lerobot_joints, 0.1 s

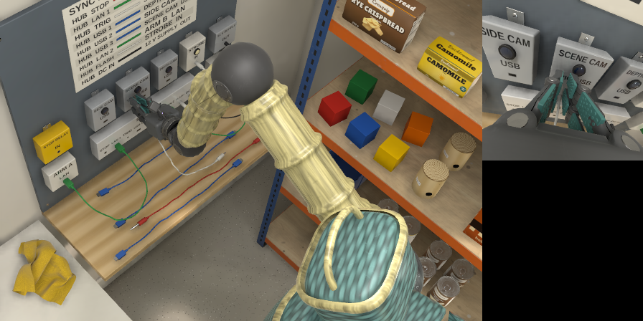R joints 132 -4 -7 116 3 54 8, 866 -288 313, 94 -13 -32, -14 -99 0, 10. Torso joints 784. Base. Camera 41 466 1696, 30 -48 -82, -76 -65 11
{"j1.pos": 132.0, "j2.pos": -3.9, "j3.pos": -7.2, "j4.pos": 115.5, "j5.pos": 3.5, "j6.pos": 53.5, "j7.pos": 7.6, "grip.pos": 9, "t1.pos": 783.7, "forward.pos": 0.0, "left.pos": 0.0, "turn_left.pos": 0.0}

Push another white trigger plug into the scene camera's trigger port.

{"j1.pos": 131.2, "j2.pos": -4.0, "j3.pos": -7.4, "j4.pos": 114.3, "j5.pos": 4.1, "j6.pos": 54.6, "j7.pos": 7.5, "grip.pos": 0, "t1.pos": 783.7, "forward.pos": 0.1, "left.pos": 0.0, "turn_left.pos": 0.0}
